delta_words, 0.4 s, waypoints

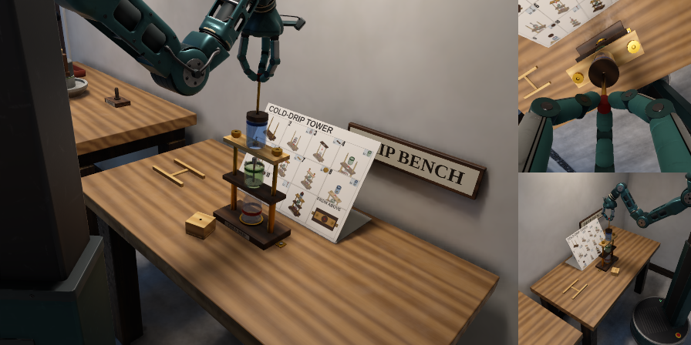R 15 250 1006, 0 100 -1, -26 -1 -97, 10, tips 0 -14 152, 11 7 152, -11 6 151. Base. Camera 687, 3 45 89, 100 -6 0

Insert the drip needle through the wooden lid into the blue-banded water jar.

R down 19 near 1 close 10t500508496i489492493m509495495 B500500500
